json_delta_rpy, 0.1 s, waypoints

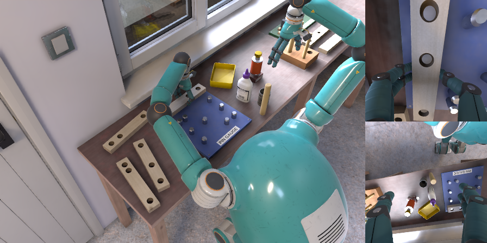R 305 -317 339, 0 0 -100, 0 100 0, 126, tips 0 -75 146, 12 74 147, -12 74 147. L 601 -30 48, 1 0 -100, -99 -13 -1, 44, tips 0 30 145, 12 -31 147, -12 -31 146. Base. Camera -267 571 1095, 55 -37 -75, -60 -80 -5

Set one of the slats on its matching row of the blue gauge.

{"right": {"position": {"x": -0.1, "y": 0.1, "z": 0.0}}, "left": {"position": {"x": -0.1, "y": 0.0, "z": -7.7}, "grip": 0.24, "thumb": {"thumb_x": 0.0, "thumb_y": -26.6, "thumb_z": -9.3}, "index": {"index_x": 0.0, "index_y": 22.7, "index_z": -6.0}, "middle": {"middle_x": 0.0, "middle_y": 21.8, "middle_z": -6.0}}, "base": {"forward": 0.1, "left": 0.5, "turn_left": 0.0}}
